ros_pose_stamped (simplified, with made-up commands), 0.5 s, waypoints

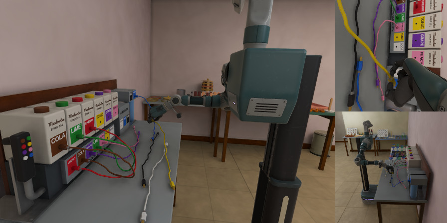R 490 -489 937, 46 -48 -75, 72 69 0, 3, tips 18 33 106, 23 58 108, 6 45 62, -10 43 55, -22 42 50. Base. Camera 261 660 1290, 10 -97 -23, -99 -11 3
pose: {position: {x: 0.4901, y: -0.4893, z: 0.9372}, orientation: {x: 0.367, y: 0.860, z: -0.139, w: 0.328}}
gripper: {position: 0.0033}
thumb: {thumb_x: 0.0177, thumb_y: 0.0333, thumb_z: 0.1061}
index: {index_x: 0.0227, index_y: 0.0581, index_z: 0.1078}
middle: {middle_x: 0.0064, middle_y: 0.0450, middle_z: 0.0621}
ring: {ring_x: -0.0102, ring_y: 0.0434, ring_z: 0.0554}
little: {little_x: -0.0221, little_y: 0.0421, little_z: 0.0502}
base: {forward: 0.0000, left: 0.0000, turn_left: 0.000}

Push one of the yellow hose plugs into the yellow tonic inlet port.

pose: {position: {x: 0.5544, y: -0.4094, z: 0.9338}, orientation: {x: 0.216, y: 0.915, z: -0.066, w: 0.336}}
gripper: {position: 0.0000}
thumb: {thumb_x: 0.0206, thumb_y: 0.0524, thumb_z: 0.0950}
index: {index_x: 0.0226, index_y: 0.0404, index_z: 0.0957}
middle: {middle_x: 0.0064, middle_y: 0.0448, middle_z: 0.0628}
ring: {ring_x: -0.0106, ring_y: 0.0438, ring_z: 0.0555}
little: {little_x: -0.0215, little_y: 0.0413, little_z: 0.0501}
base: {forward: 0.0001, left: 0.0000, turn_left: 0.000}
